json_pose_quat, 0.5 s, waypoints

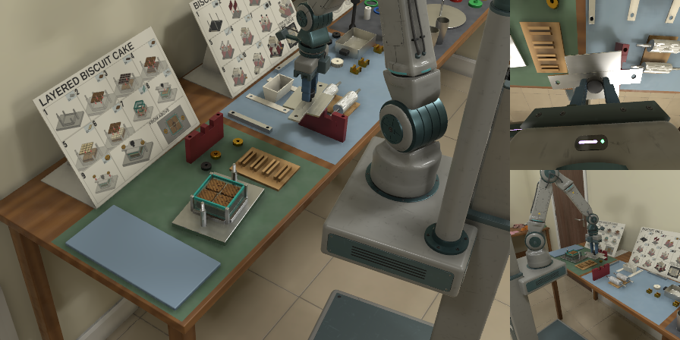R 367 -197 967, 0 -1 -100, -4 -100 1, 29. Base. Camera -145 1244 1982, 32 -70 -64, -91 -42 1
{"arm": {"position": [0.367, -0.197, 0.967], "rotation": [0.005, 1.000, -0.018, 0.000], "gripper": 0.029}, "base": [0.000, 0.000, 0.000]}

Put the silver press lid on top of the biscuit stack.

{"arm": {"position": [0.416, 0.003, 0.957], "rotation": [0.001, 1.000, -0.012, 0.003], "gripper": 0.000}}
